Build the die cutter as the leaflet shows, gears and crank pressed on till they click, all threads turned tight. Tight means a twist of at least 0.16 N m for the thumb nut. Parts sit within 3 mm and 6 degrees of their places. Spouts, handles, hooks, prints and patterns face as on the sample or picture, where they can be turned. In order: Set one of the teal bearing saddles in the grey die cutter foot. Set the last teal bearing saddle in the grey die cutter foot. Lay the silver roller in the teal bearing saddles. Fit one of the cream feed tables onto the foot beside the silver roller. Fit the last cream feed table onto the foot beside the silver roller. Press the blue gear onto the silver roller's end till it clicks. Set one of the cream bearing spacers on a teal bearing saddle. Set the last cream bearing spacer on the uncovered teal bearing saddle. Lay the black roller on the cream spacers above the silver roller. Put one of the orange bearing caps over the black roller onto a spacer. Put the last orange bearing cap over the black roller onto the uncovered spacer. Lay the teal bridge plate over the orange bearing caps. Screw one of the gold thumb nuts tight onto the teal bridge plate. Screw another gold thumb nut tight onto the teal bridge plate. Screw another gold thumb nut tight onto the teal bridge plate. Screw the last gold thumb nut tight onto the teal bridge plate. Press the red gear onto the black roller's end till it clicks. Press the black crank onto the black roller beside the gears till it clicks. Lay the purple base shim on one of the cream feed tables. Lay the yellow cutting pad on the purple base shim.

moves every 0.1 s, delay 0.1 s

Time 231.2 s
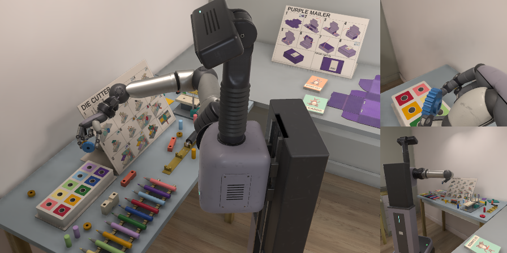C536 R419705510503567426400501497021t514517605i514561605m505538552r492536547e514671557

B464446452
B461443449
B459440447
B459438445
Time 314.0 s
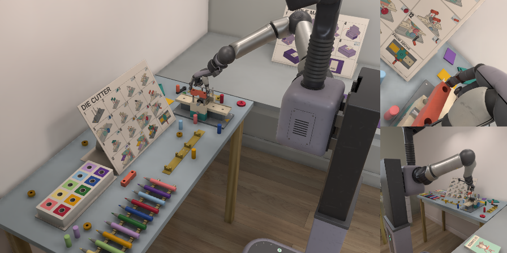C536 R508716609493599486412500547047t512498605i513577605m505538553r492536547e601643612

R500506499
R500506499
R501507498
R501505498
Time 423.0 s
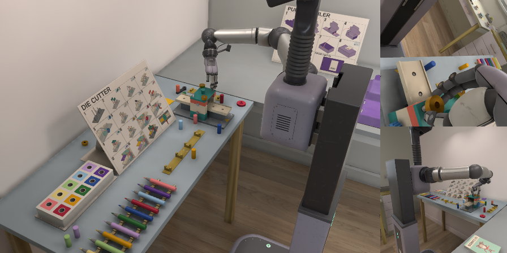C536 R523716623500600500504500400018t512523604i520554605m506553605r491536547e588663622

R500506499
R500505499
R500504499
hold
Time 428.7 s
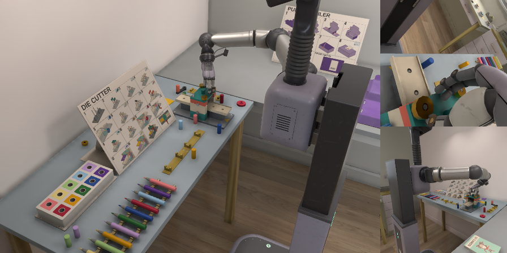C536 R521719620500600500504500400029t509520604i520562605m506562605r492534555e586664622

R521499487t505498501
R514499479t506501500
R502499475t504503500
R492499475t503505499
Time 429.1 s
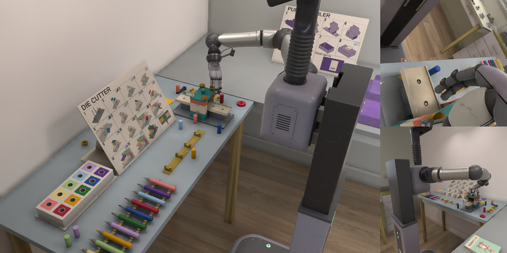C536 R528719619500600500504500400037t512512605i520562605m506562605r492534555e593664622

R483499482
R477499491t500504499
R477499503t498501500
R480499510
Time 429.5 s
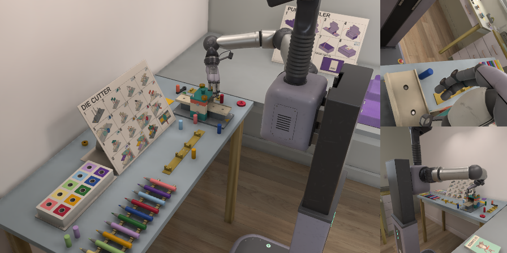C536 R524719612500600500504500400032t515517604i520562605m506562605r492534555e591664622

R487499510
hold
hold
R500500500
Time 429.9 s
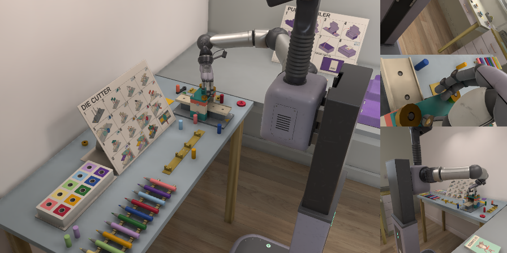C536 R518719615500600500504500400032t513517604i520562605m506562605r492534555e585664622

hold
hold
R502500508
R504500516m499500501
R510499520
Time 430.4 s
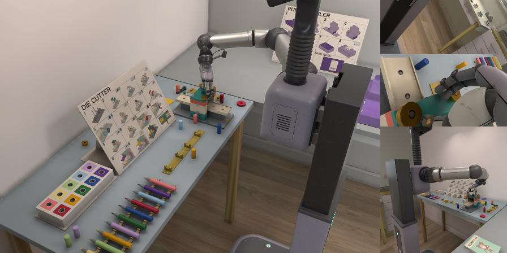C536 R518719616500600500504500400032t513517604i520562605m506562605r492534555e585664622

R516499518
R514499512
R509500506
Rm500500499
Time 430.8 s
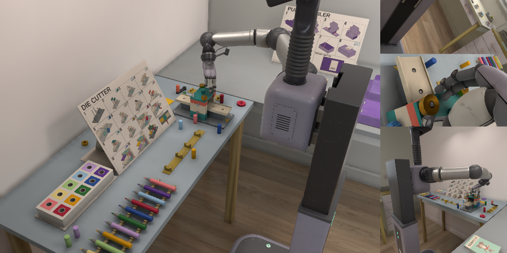C536 R522719622500600500504500400032t512517604i520562605m505562606r492534555e587664622

hold
R500499499
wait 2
R501499499t500505500i500495500m500496500
R501499499500501500500
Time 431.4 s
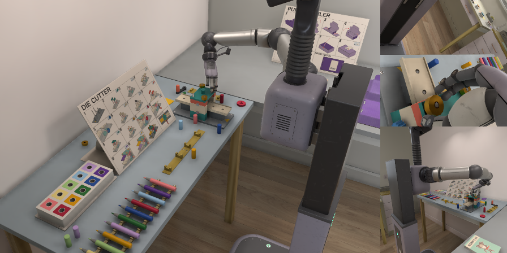C536 R523719623500600500504500400032t513517604i520562605m505562605r492534555e587664622

Ri500495500m500496500
R501499499500502500500t500499500i500495500m500496500
R501499499500503500500i500495500m500496500
R501499499500506500500i500495500m500496500
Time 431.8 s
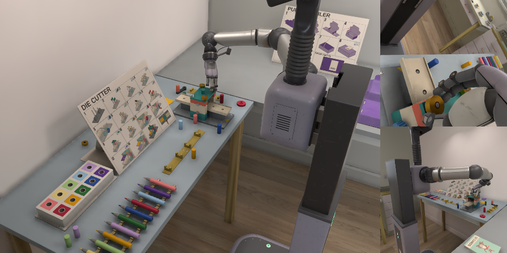C536 R523719623500600500503500400024t512521605i520556605m505558605r492534555e588664622

R500499499500511500500m500496500
R500500499500517500500i499500500m501496500
R500500499500525500500t501507499i499497499m500498499e522504500
R500500499500531500500t502518495i498491497m500493497r500501498
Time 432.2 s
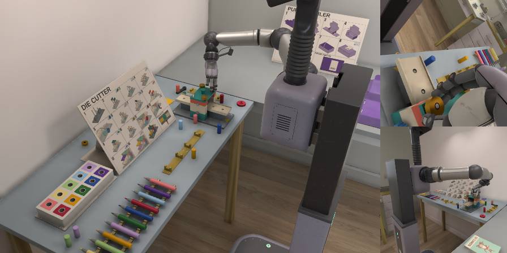C536 R523719623500600500492500400021t512519605i520553606m505554605r492534555e590664622

R500499500500536500500t503527490i498486495m499489494r500500497
R500499499500537500500t502524491
R500499499500538501500t502518495i498490497m500491496r500500498
R500499498500538501500t502520494i498489496m500489496r500500498
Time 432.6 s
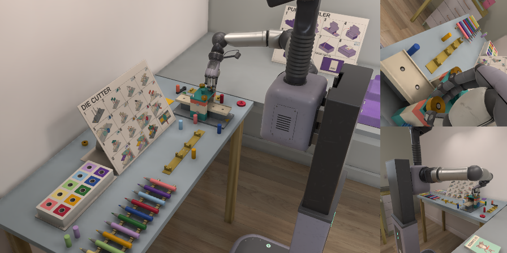C536 R523720623500600500456500410016t513523604i520551605m505553605r492534553e600665622

R500499498500538500500t502518494i498491496m500491496r500500498
R500499498500538500500t503521493i498489496m499489495r500500498
R500499498500538500500t504523491i498488495m499487494r500500498
R500499498500538500500t505526490i498487495m499486494r500501498
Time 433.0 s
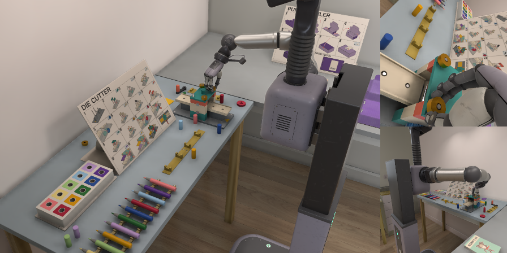C536 R523720623500600500422500438016t511523604i520551605m505554605r492534550e610666620

R499499498500538500500t506523491i498489495m499487494r500501498
R499499498500537501500t507525490i498488495m499485493
R499499499500530501500t509526490r500501499
R499498499499522501500t510526490i498489496
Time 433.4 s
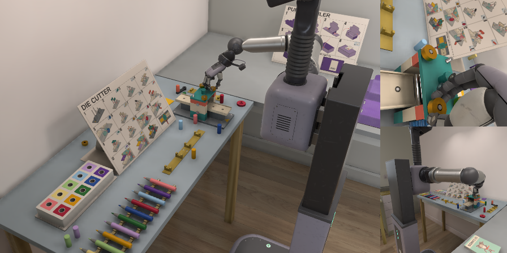C536 R523720622500600501403500476016t508524604i520549604m505555605r492535548e618668617

R500499499500498500500r500501499
Rt512526490
hold
Rt513526489
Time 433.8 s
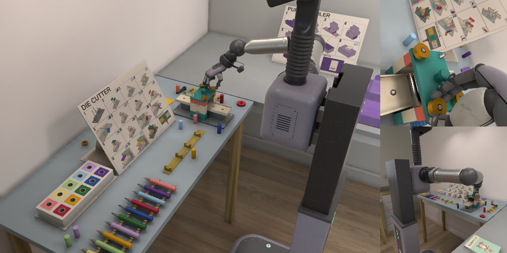C536 R523720622499600501401500485015t507524604i520549605m505555605r492536547e619668617

hold
Rt511523492i498490496m500486494
R500499499500500500500t505510498i499496499m500494498
R500499499500498500500t500499500i500501500m500501500
R500500499500496500500t500498500i500502500m499502500
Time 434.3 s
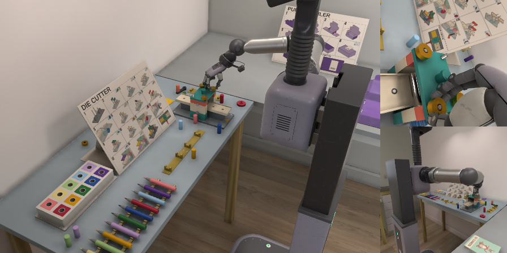C536 R523720622499600501402500483016t508523604i520549605m505555605r492536547e619668617

R500500499500495500500t500497500i500503500m499503500
R500500499500495500500t501497500i500504500m500503500
R500499499500495500500t503495500i500510500m500506500r500499503
R499499499t504497500m501503499r500498505
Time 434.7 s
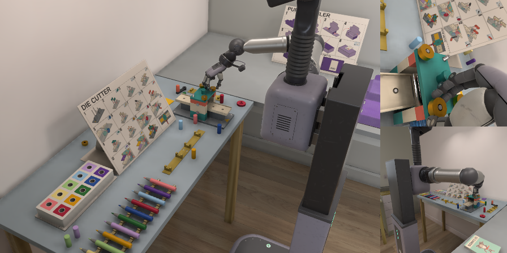C536 R523720622499600500402499478023t507520604i520552605m504558605r492536547e618668617

Rt504498501m501501500r500498506
Rr500499505
Rr500500504
hold
